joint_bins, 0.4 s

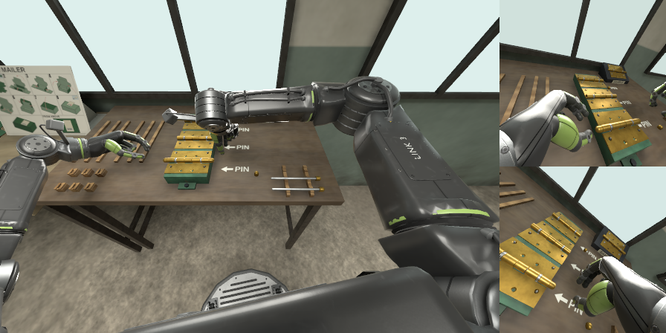R joints 96 15 -94 98 59 -90 94, 514 5 938, -1 0 -100, 98 -18 -1, 22, tips 15 28 125, 23 65 126, 7 65 125, -10 40 66, -22 39 59. L joints 42 49 -24 74 105 -67 6, 561 275 917, -15 -79 -60, -98 18 0, 25, tips 15 -27 124, 24 -67 125, 6 -67 126, -10 -40 66, -22 -39 60. Torso joints 356. Base. Head -10 50. Camera 99 -11 1320, 63 -11 -77, -18 -98 0

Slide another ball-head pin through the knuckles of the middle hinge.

129 128 127 128 129 129 128 57 128 128 128 128 128 128 128 128 128 128 128 128 128 128 128 148 141 113 150 92 123 145 66 128 128 128 128 128 128 128 128 128 128 128 128 128 128 128 127 128 128 128 128 128
